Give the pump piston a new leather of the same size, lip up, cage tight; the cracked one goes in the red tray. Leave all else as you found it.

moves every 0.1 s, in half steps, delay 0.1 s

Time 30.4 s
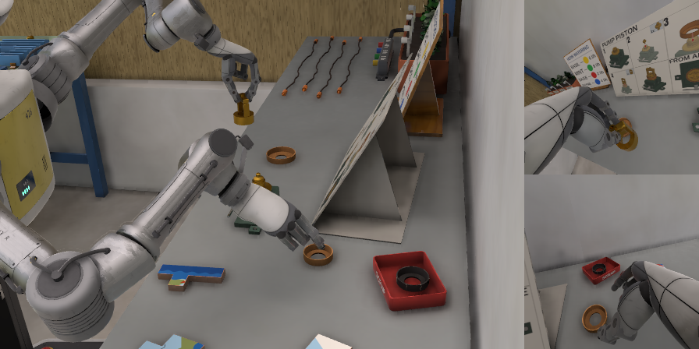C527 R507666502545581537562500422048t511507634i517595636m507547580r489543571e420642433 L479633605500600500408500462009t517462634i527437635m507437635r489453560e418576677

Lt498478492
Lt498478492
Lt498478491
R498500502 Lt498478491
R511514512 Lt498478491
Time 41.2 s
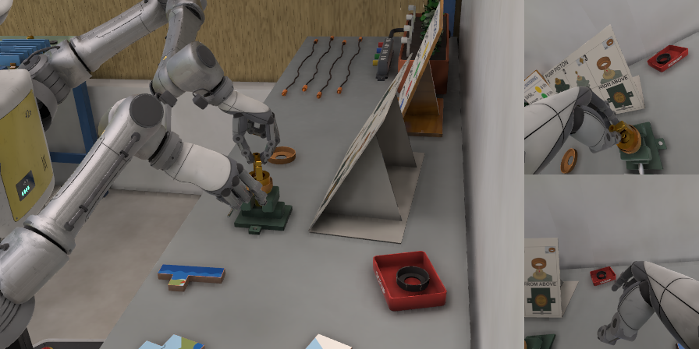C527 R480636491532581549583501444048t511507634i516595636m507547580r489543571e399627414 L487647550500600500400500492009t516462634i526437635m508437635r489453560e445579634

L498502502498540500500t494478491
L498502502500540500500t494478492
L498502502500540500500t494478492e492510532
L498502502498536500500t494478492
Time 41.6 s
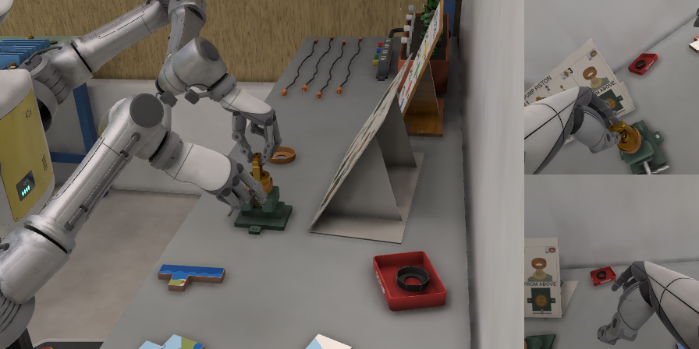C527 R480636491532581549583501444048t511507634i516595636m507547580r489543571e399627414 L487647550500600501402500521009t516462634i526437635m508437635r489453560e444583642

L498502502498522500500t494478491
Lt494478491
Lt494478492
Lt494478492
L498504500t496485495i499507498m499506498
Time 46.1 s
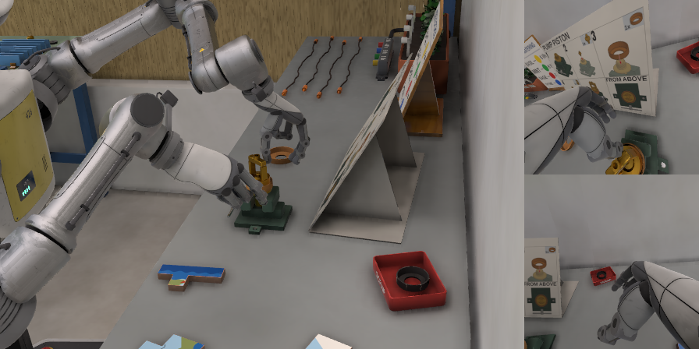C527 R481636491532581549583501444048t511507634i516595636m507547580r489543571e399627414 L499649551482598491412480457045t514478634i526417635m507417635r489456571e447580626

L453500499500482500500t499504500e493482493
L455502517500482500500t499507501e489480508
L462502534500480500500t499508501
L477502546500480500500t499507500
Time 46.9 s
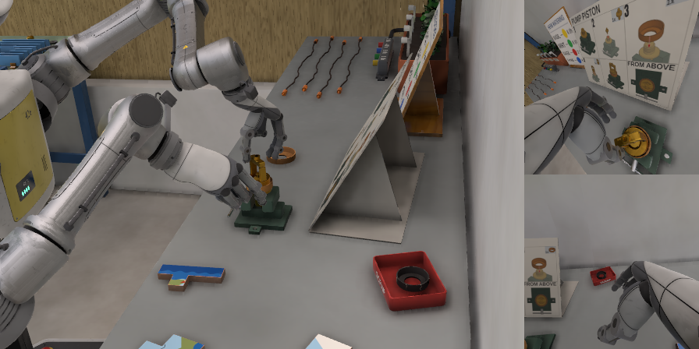C527 R480636491532581549583501444048t511507634i516595636m507547580r489543571e399627414 L490649559485598486427480434054t512487634i526417636m507417635r489456571e444576630

L534500495500482500500t501494499
L528500478500482500500t501493499
L513500465500480498500t501493499
L494502458502480498500
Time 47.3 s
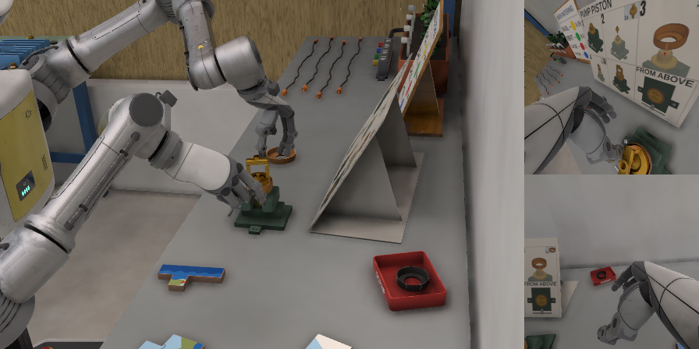C527 R480636492532581549583501444048t511507634i516595636m507547580r489543571e399627414 L497650559487598484437480425048t513481634i526417636m507417635r489456571e446578625

L474500464502480500500
L458500476500480500500t499503501
L451502491500480500500t499506501e492482489
L449500510504480497500t499508501
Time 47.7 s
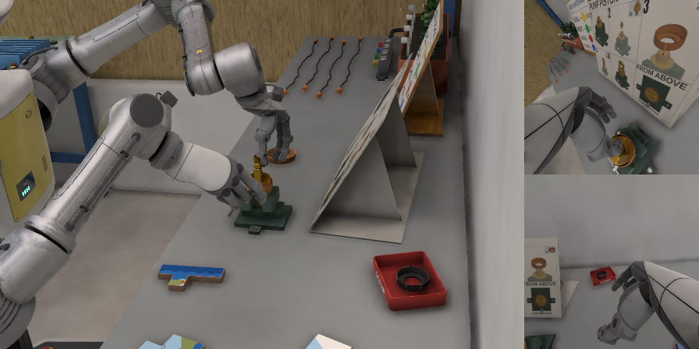C527 R481636491532581549583501444048t511507634i516595636m507547580r489543571e399627414 L493650552490598483450480416041t515475633i526417635m507417635r489456571e446577618

L455496528511482496500t499508501
L469494527521484492500t499504501
L487496498525490491500
L500496471523496491500t500498500e490486418
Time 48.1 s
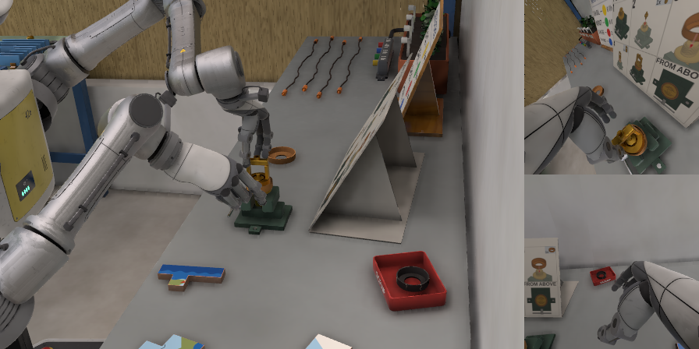C527 R480635491532581549583501444048t511507634i516595636m507547580r489543571e399627414 L485649556496599489461489409052t513485634i526417635m507417635r489456571e444572616

L507498464513500495500t500497500e487484427
L505496474e491490455
L502498489e496496480
Lt500499499
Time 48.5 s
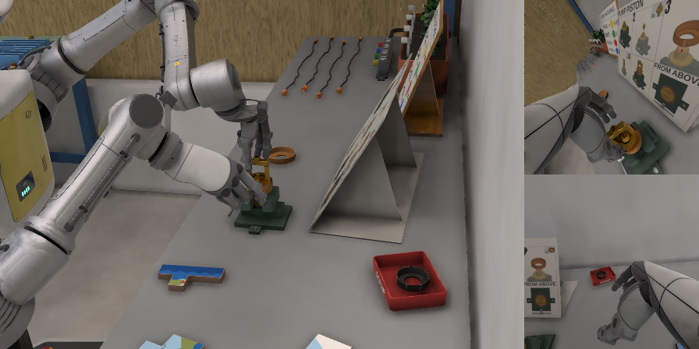C527 R480636491532581549583501444048t511507634i516595636m507547580r489543571e399627414 L486648550500600500462500407050t513483635i526417635m507417635r489456571e442570603

hold
hold
Lt500498500i500503500m500502500
Lt501496500i500505500m500505500
Li500505500
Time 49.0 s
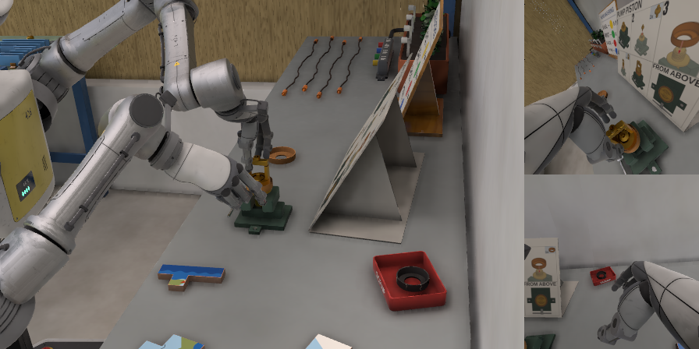C527 R480636491532581549583501444048t511507634i516595636m507547580r489543571e399627414 L486648550500600500462500407048t513481634i526417636m507417635r489456571e442569603

Lt501496500i500505500m500505500
Lt501497500i500505500m500505500
Lt501497500i500505500m500505500
Lt500497500i500505500m500505500
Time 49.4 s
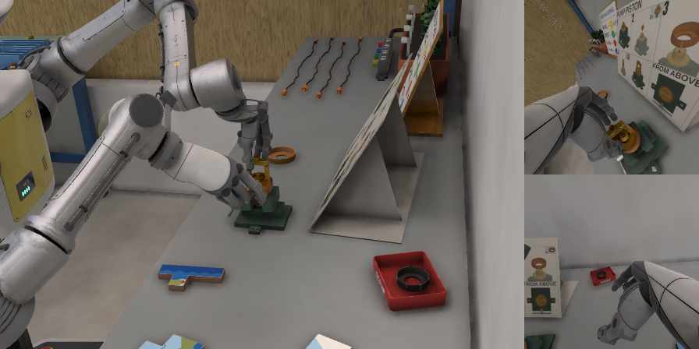C527 R480636491532581549583501444048t511507634i516595636m507547580r489543571e399627414 L486648550500600500462500407036t514477634i526424636m507424635r489456571e442569603

Lt501497500i500505500m500505500
Lt501497500i500505500m500505500
Lt501496500i500505500m500505500
Li500506500m500505500
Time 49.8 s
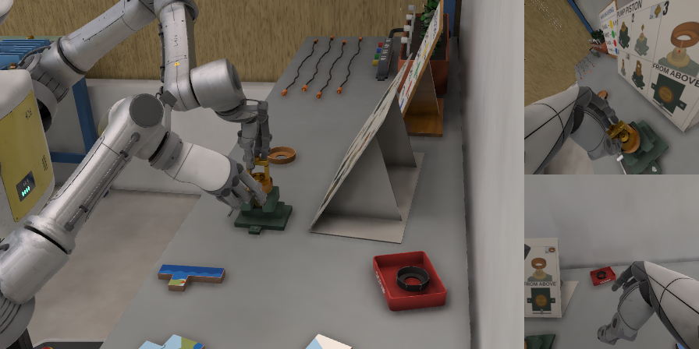C527 R480636491532581549583501444048t511507634i516595636m507547580r489543571e399627414 L486648550500600500462500407027t515473634i526431636m506430635r489456571e442569603

Lt501496500i500506500m500505500
Li500506500m500505500
Lt501496500i500501499m500505500
Lt501496500m500502500
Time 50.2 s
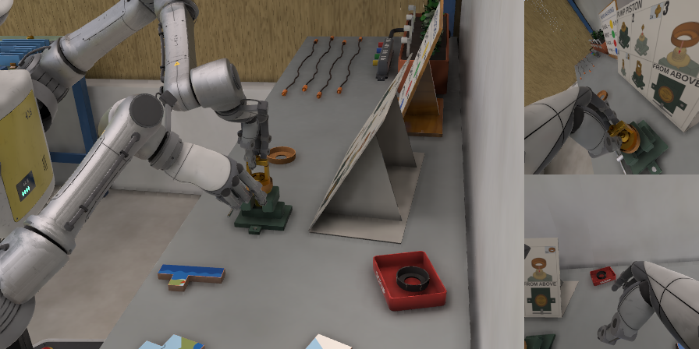C527 R480636491532581549583501444048t511507634i516595636m507547580r489543571e399627414 L486648550500600500462500407017t515469634i526436636m507436635r489456571e442569603

Lm500500499
Lt501497500m500499499
Lt500497500
Lt500497500i499500500
Lt500499500
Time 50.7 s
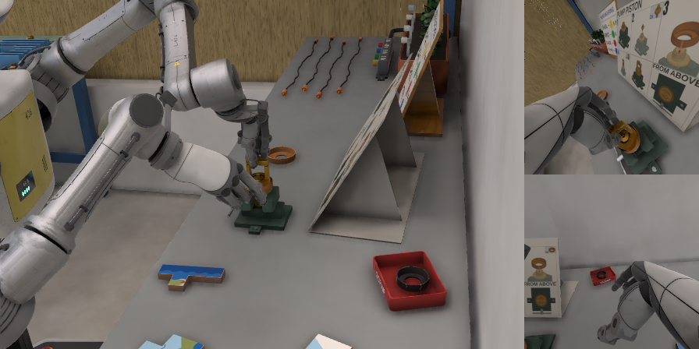C527 R480636491532581549583501444048t511507634i516595636m507547580r489543571e399627414 L486648550500600500462500407012t516464634i525435635m507436635r489456571e442569603

Lt501484494i498509497m500508496r500500499
Lt503470487i498517494m499516493r500500497
L498500502500508500500t504463481i497520491m499519490
L498500502500530500500t504464482r500500497
L498500502500548500500t504463481i496520491m498518490r500500497
L498500500500558498500t504463481i497519492r500500497
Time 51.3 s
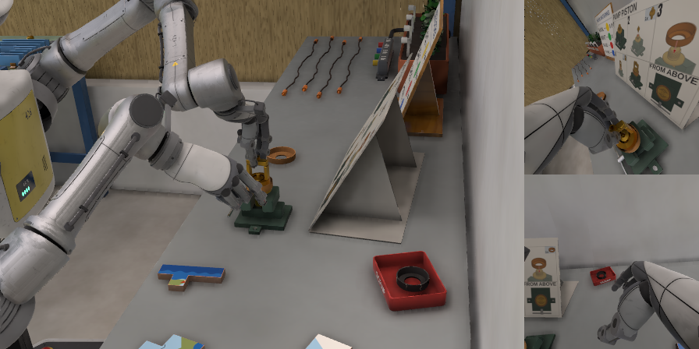C527 R480636491532581549583501444048t511507634i516595636m507547580r489543571e399627414 L486648550500600500454500411008t517461633i525437635m510438634r489456568e442569605

L498500500500558498500t504463481m494518490r500499497
L498500500500558500500t505463481i497518492m494519490r500499497
L500500500498558500500t505463481r500499497e497500556
L498500500498560500500t505463481i495517493r500499497
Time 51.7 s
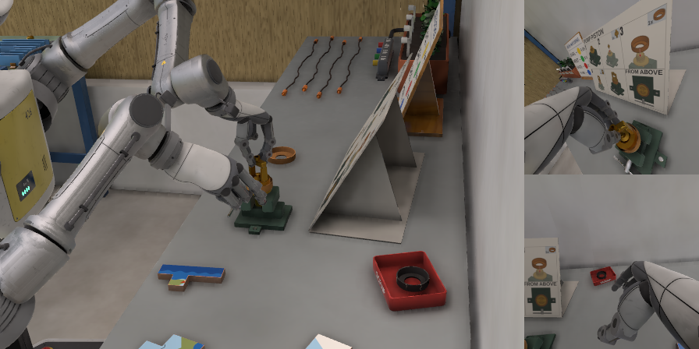C527 R480636491532581549583501444048t511507634i516595636m507547580r489543571e399627414 L486648551500600501422501438008t517461633i527438635m511437634r489455564e442568615

L498500498498560500500t505463481
L498500498500558500500t505463481m494520489r500499498
L498500498498556500500t505463481r500499499
L498500498498550500500t505463481i496518492e496512552
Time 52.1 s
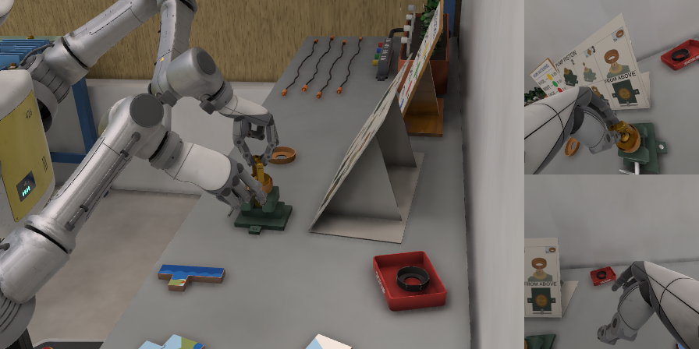C527 R480636492532581549583501444048t511507634i516595636m507547580r489543571e399628414 L487648551500600501403500477008t517461633i526437635m510437635r489454561e441570627

L496500501498546500500t506464481i496519492
L496500499498544500500t506464481
L496500499498542500500t506464481
L496500499498542500500t506464481i496520491
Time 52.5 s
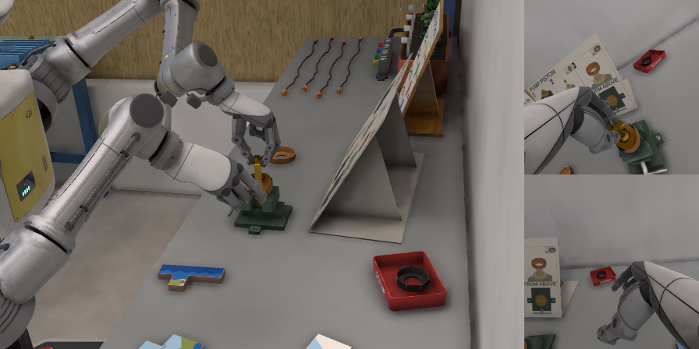C527 R480636491532581549583501444048t511507634i516595636m507547580r489543571e399627414 L487648550500600500401500512008t517461633i526436635m508438635r489454560e441573638

L496500499500544500500t506464481m497519490e493510534
L496500499500544500500t506464482i497521491m497518490
L496500501498544500500t505464481i498523490
L496500501498544500500t505464482m499516491
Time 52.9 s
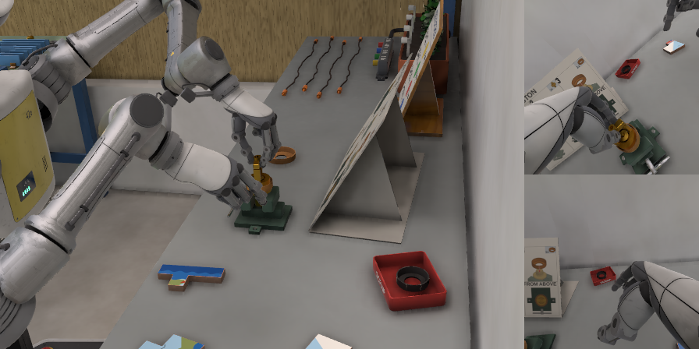C527 R480636491532581549583501444048t511507634i516595636m507547580r489543571e399628414 L487648550501600501409500541008t517461633i524434636m506439634r489454560e439575645

L496500499500540502500t505464482
L496500499500524502500t505464482i496523491
Lt505464482m503512494
Lt505464481i497526489m504511494
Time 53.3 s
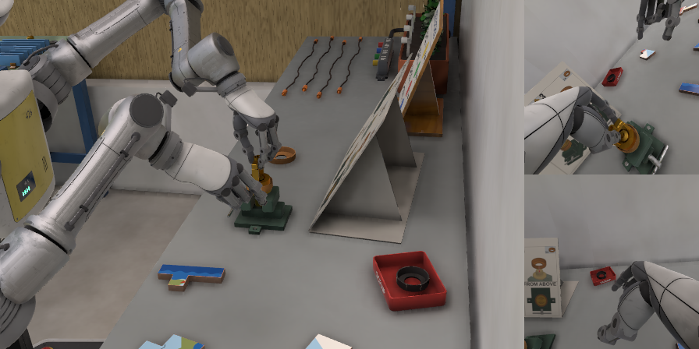C527 R480636491532581549583501444048t511507634i516595636m507547580r489543571e399628414 L487648550501600500421500562008t517461633i525432636m501442633r489454560e439577649

L498500500500504500500t504465482i498527489
Lt504465482i497526489m501514492
L496500499500500500500t502475490i496516495m500509496
L496500501500492502500t500494498i499504499m500502499
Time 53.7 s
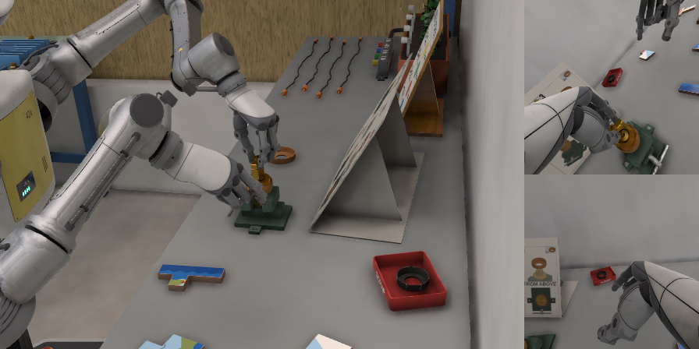C527 R480636491532581549583501444048t511507634i516595636m507547580r489543571e399628414 L487648550501600500422501562009t517461633i527432636m505440634r489454560e439577649

L496500501500484502500t500500499i500499500m500499500e502490487
L496500501500480500500t500501500
L496500501500478500500i501499500m500500499
L498502500500476500500t500501500i500499500m500500499
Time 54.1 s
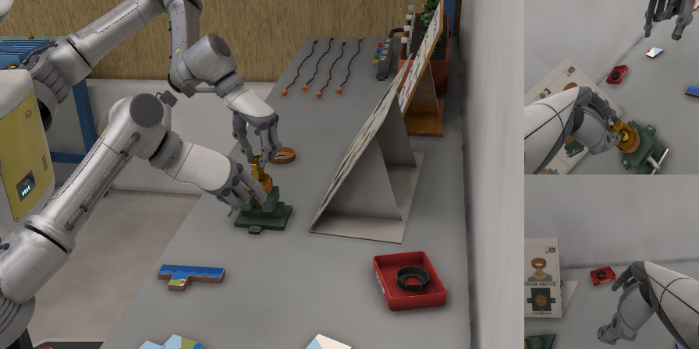C527 R480636491532581549583501444048t511507634i516595636m507547580r489543571e399627414 L487648550500600500415501553013t516463633i527431636m504438635r489454560e439576647

L498496500500478500500t500503500i500496500m500498500
L496476503500486500500t499507500i499494499m501492500r500502504
L496462511500496498500t498510500i499493499m502487499r500501506
L497464533498498488500t498511501i499492500m502486500r500501507
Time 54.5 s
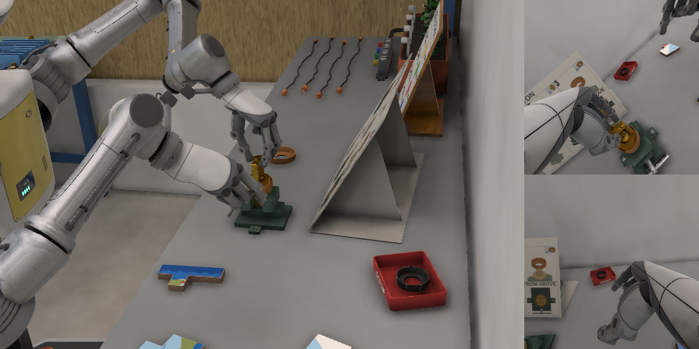C527 R480636491532581549583501444048t511507634i516595636m507547580r489543571e399627414 L486646550500600499409501541020t516466633i527427636m504434635r489454561e439574645

L495476556495498476500t498511501i500491500m502488501r500501506e469502561
L495486575494498469500t498511500i500490500m501490501r500501505
L492490583493498467500t498511500i500490500m500491501r500501503
L493492585493498465500i500494500m500494500
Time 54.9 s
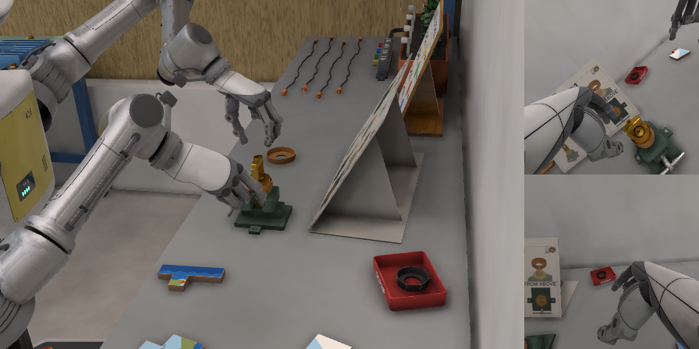C527 R480636491532581549583501444048t511507634i516595636m507547580r489543571e399628414 L486640560515599497409516539047t514480634i526416636m507417635r489456569e433574657

L493492585493498465500i500498500
L493492585491498465500e446550588
L492494581491498467500m500499500e443546581
L493496567494498473500
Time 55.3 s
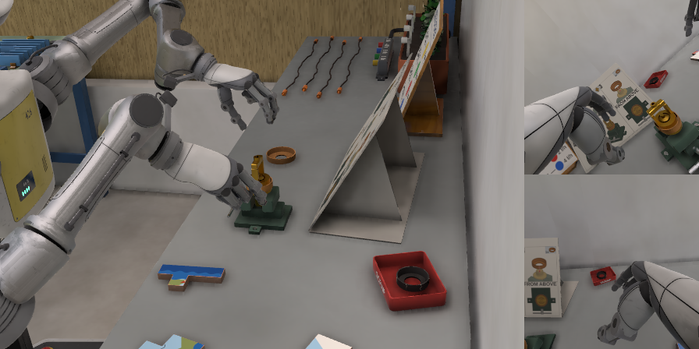C527 R480636491532581549583501444048t511507634i516595636m507547580r489543571e399628414 L486637578540591491416541536060t512487634i526411636m507412635r489456571e423584677

L495498548496500480500r500500501
L498500523
L499502506500500498500
hold
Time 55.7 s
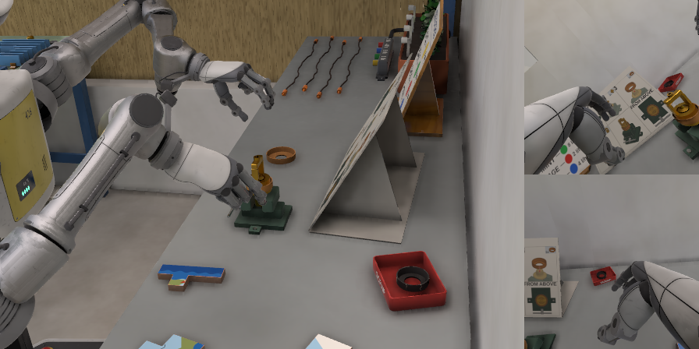C527 R480636492532581549583501444048t511507634i516595636m507547580r489543571e399628414 L486635588553584488423554535061t512487634i526411636m507411635r489457571e415591687

L498502500
hold
hold
hold
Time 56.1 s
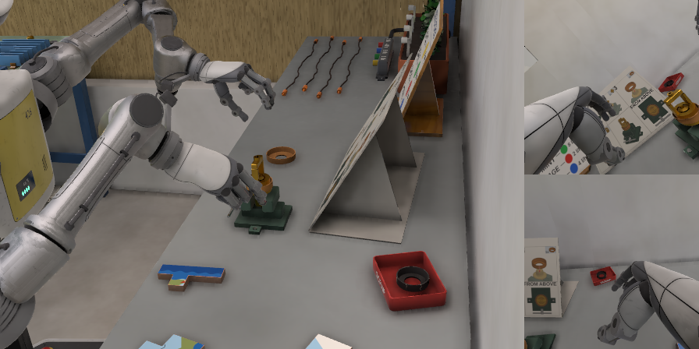C527 R480636492532581549583501444048t511507634i516595636m507547580r489543571e399627414 L486636588553584488423554534061t512487634i526411636m507411635r489456572e415591687

hold
hold
hold
hold
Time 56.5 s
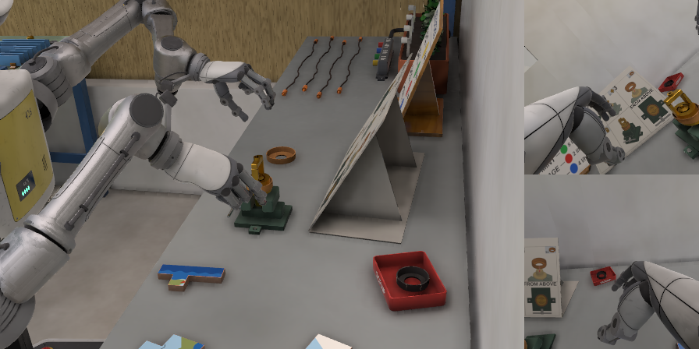C527 R480636491532581549583501444048t511507634i516595636m507547580r489543571e399627414 L486636588553584488423554534061t512487634i526411636m507411635r489456572e415591687

hold
hold
hold
hold
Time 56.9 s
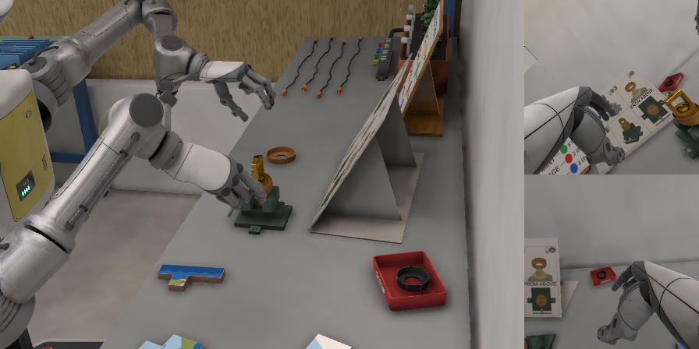C527 R480636491532581549583501444048t511507634i516595636m507547580r489543571e399627414 L486636588553584488423554535061t512487634i526411636m507411635r489456572e415591687

done
